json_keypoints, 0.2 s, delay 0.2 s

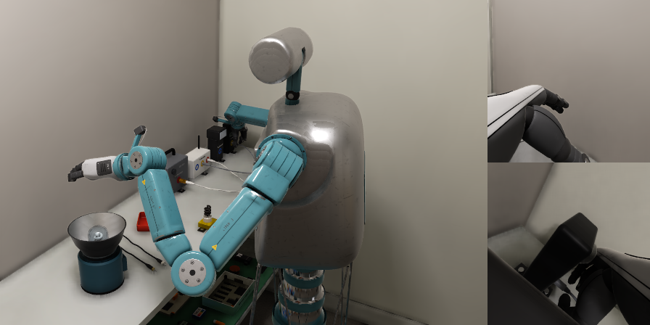R 381 -735 36, 5 -1 -100, -22 -97 0, 11, tips 17 29 106, 18 65 108, 6 43 74. L 547 212 314, 45 -70 -55, -84 -54 -1, 96, tips 15 12 123, 21 -106 124, 4 -106 125. Base. Camera -63 1269 878, 19 -89 -41, -97 -22 4
{"right": {"points": [375.4, -734.2, 155.8, 384.7, -720.5, 36.0, 377.9, -750.3, 35.9], "thumb": [17.4, 28.7, 106.5], "index": [17.8, 65.4, 107.6], "middle": [6.2, 43.3, 74.2]}, "left": {"points": [492.1, 296.2, 379.3, 497.7, 180.5, 313.5, 595.4, 242.8, 314.2], "thumb": [15.2, 11.9, 123.1], "index": [21.2, -105.6, 124.3], "middle": [4.1, -106.2, 125.3]}, "base": [0.0, 0.0, 0.000]}

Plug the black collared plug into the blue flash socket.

{"right": {"points": [371.4, -733.6, 163.8, 380.7, -720.0, 43.9, 373.9, -749.6, 43.9], "thumb": [17.3, 28.8, 106.3], "index": [17.8, 65.1, 107.6], "middle": [6.1, 43.6, 74.6]}, "left": {"points": [492.1, 296.2, 379.2, 497.7, 180.4, 313.3, 595.5, 242.8, 314.1]}}
